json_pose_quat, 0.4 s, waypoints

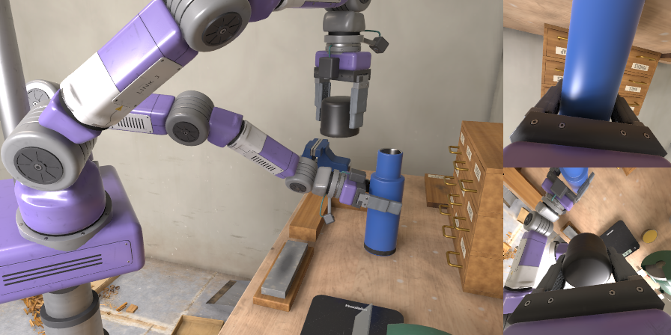R 530 -232 359, 0 0 -100, 23 -97 0, 73. L 726 -201 135, 77 -60 -21, 62 79 0, 77. Camera 57 -859 530, 39 86 -33, 91 -42 -1
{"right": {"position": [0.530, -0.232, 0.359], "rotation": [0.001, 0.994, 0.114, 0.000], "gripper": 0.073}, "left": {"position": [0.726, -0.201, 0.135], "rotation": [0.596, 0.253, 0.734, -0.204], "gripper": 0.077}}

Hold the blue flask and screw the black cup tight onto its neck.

{"right": {"position": [0.530, -0.232, 0.358], "rotation": [0.001, 0.994, 0.112, -0.001], "gripper": 0.063}, "left": {"position": [0.723, -0.201, 0.156], "rotation": [0.595, 0.257, 0.732, -0.209], "gripper": 0.067}}
